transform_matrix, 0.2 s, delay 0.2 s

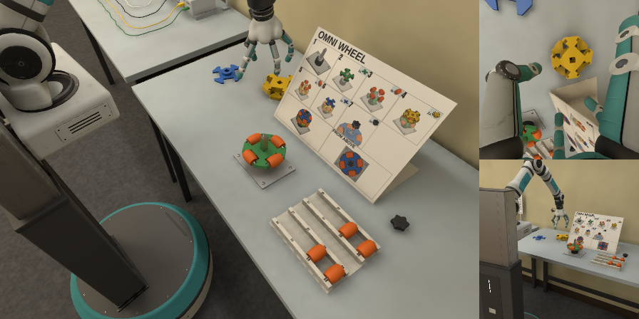R 651 -139 153, 13 -6 -99, 20 -98 9, 98, tips 0 -57 147, 112 -37 129, 34 46 147, -34 46 147, -113 -37 129. Base. Camera 16 -723 711, 40 49 -77, 73 -68 -5
matrix: 0.971 0.202 0.127 0.651 0.211 -0.975 -0.062 -0.139 0.112 0.087 -0.990 0.153; gripper: 0.098; thumb: 0.000 -0.057 0.147; index: 0.112 -0.037 0.129; middle: 0.034 0.046 0.147; ring: -0.034 0.046 0.147; little: -0.113 -0.037 0.129
base: 0.000 0.000 0.000

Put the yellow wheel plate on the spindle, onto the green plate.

matrix: 0.972 -0.233 0.027 0.719 -0.233 -0.973 -0.011 -0.116 0.029 0.004 -1.000 0.091; index: 0.112 -0.036 0.130; little: -0.113 -0.037 0.130
